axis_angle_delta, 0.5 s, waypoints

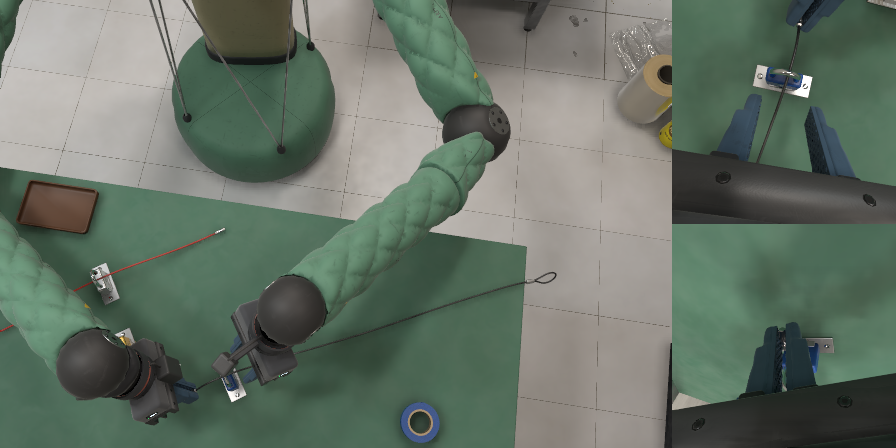R 963 28 49, 15 40 -90, -88 -37 -31, 6. L 918 121 85, 25 -40 -88, -89 -45 -5, 40. Camera 986 255 1034, -30 1 -96, 0 100 1

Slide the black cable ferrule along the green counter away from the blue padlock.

right position: 0.4 -11.7 -0.5; rotation: 0.10 0.37 -0.92 11.8; gripper: 0.0
left position: -4.6 3.1 7.0; rotation: 0.01 -0.99 0.15 0.3; gripper: 5.1
